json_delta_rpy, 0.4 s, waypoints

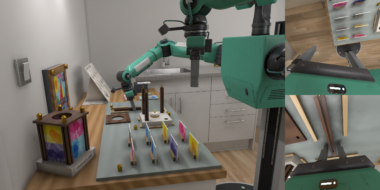R 601 -355 826, -25 0 -97, 0 -100 0, 31. L 464 294 1114, 0 0 -100, -34 -94 0, 110. Base. Camera 688 881 1225, -11 -96 -25, -99 12 -3

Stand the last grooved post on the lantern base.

{"right": {"position": {"x": 16.1, "y": 0.1, "z": 23.0}, "rotation": {"roll": -0.2, "pitch": 2.6, "yaw": 0.0}}, "left": {"position": {"x": -0.5, "y": -0.3, "z": 0.3}}, "base": {"forward": -0.1, "left": 0.1, "turn_left": 0.0}}
